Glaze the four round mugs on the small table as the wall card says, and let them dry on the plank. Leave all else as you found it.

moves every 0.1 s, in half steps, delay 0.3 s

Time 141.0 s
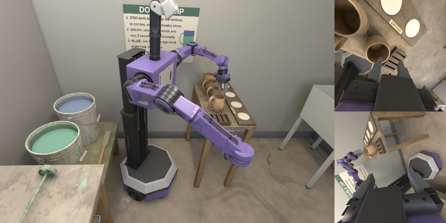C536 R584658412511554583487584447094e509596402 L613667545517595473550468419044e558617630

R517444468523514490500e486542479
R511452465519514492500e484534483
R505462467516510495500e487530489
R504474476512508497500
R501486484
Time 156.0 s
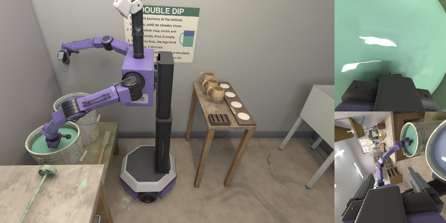C536 R322639567519526405495597526094e395611617 L331744466484596524501475597010e397634431

hold
hold
hold
hold
hold
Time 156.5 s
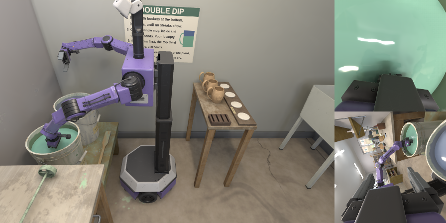C536 R322639567519526405495597526094e395611617 L331744466484596524501475597010e397634431

hold
hold
hold
hold
hold
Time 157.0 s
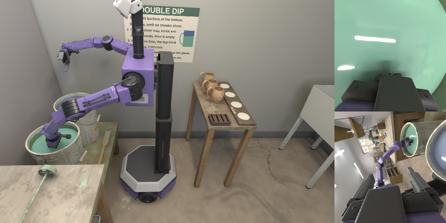C536 R322639567519526405495597526094e395611617 L331744466484596524501475597010e397634431

hold
hold
hold
hold
hold
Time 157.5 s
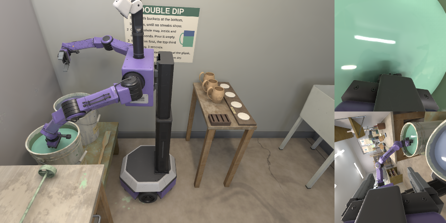C536 R322639567519526405495597526094e395611617 L331744466484596524501475597010e397634431

hold
hold
hold
hold
hold
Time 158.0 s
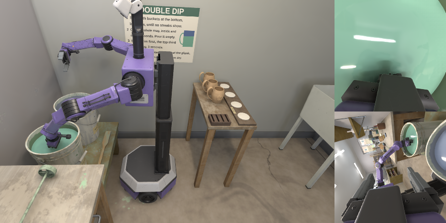C536 R322639567519526405495597526094e395611617 L331744466484596524501475597010e397634431

hold
L502490505514500497500
L503480508528500495500
L502472510540500493500
L501468507542502494500
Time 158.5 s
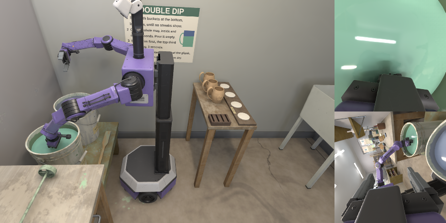C536 R322639567519526405495597526094e395611617 L331744466484596524501475597010e397634431

L500466506542502494500
L499462508544502494500
L499456508544502494500
L501452509544502494500
L501444507544502494500
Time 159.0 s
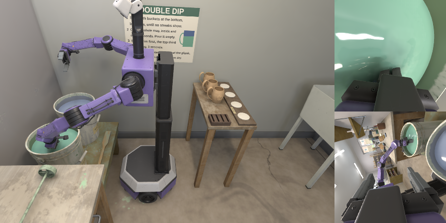C536 R322639567519526405495597526094e395611617 L331738468490585551500448586010e403641423

L501438507543502496500
L500436506541504495500
L500436506540504497500
L500440506536502498500
L500444506532502501500
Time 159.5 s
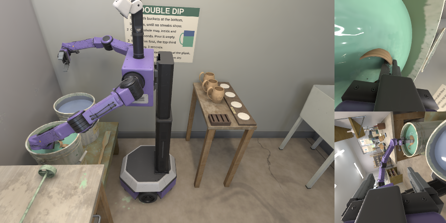C536 R322639567519526405495597526094e395611617 L332728470494567574498426567010e405646422

L500448504530500502500
L498450504527500503500
L498450504527500503500
L499450502525500502500
L500450504525500502500
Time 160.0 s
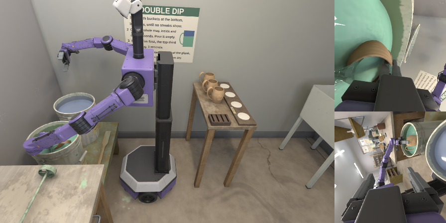C536 R322639567519526405495597526094e395611617 L332716471496545589498411545010e406649424

L502450505526500500500
L501452507528500501500
R503498497 L501454507527500503500
R511492474506502500500 L501454509527500503500
R518486447510504502500 L501454509527500503500
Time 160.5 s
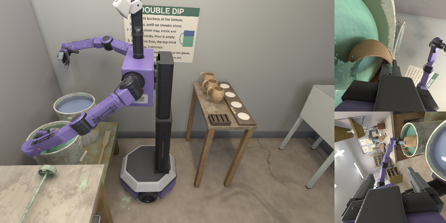C536 R322639567519526405495597526094e395611617 L332706472496526597498403526010e407650424

R525480424516506502500 L502454510528500501500
R528482418518508503500 L503458508525500502500
R521486439 L501468507519500501500
R513494469
R506498492502502501500
